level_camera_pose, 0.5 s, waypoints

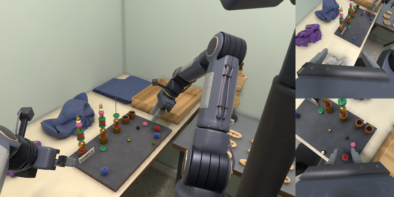R 45 610 884, -50 86 -5, -11 -1 99, 41. L -244 461 452, 9 76 65, 99 0 -14, 110. Camera 1489, 2 51 86, 100 -3 0
R511652471450586495489499599041 L439615363509576565599500486110

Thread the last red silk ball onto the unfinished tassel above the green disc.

R520658471451587494489500599041
